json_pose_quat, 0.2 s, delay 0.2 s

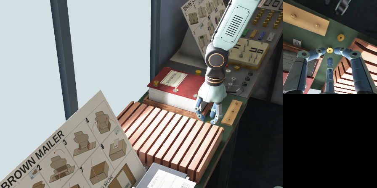R 313 134 36, -1 0 -100, -12 99 0, 27, tips 0 -21 147, 19 11 146, -18 11 147. Base. Camera -257 1131 894, 55 -62 -56, -74 -67 0
{"arm": {"position": [0.313, 0.134, 0.036], "rotation": [0.003, 0.059, -0.998, -0.001], "gripper": 0.027, "thumb": [0.000, -0.021, 0.147], "index": [0.019, 0.011, 0.146], "middle": [-0.018, 0.011, 0.147]}, "base": [0.000, 0.000, 0.000]}

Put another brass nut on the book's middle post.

{"arm": {"position": [0.313, 0.134, 0.017], "rotation": [0.002, 0.058, -0.998, -0.002], "gripper": 0.025, "thumb": [0.000, -0.019, 0.147], "index": [0.017, 0.010, 0.146], "middle": [-0.016, 0.009, 0.147]}}
